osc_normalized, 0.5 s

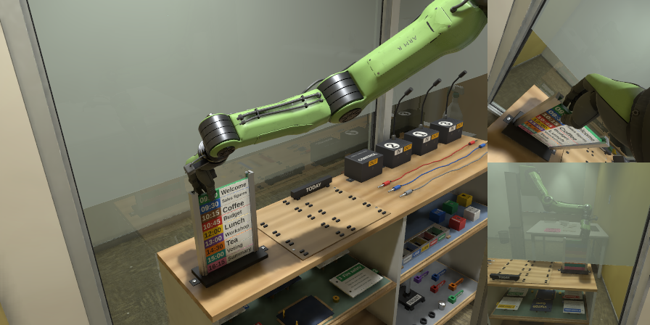R 386 -657 231, -22 -3 -97, -21 -98 8, 15, tips 15 31 124, 24 62 125, 6 62 125, -10 39 64. Base. Camera 976 8 698, -67 -61 -41, -65 76 -7

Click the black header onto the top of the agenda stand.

[0.001, 0.001, 0.135, -0.033, 0.007, -0.001, 0.68, 0.000, 0.000, 0.000, 0.000, 0.000, 0.000, 0.000, 0.000, 0.000, 0.000, 0.002, 0.007, 0.000, 0.000, 0.000]
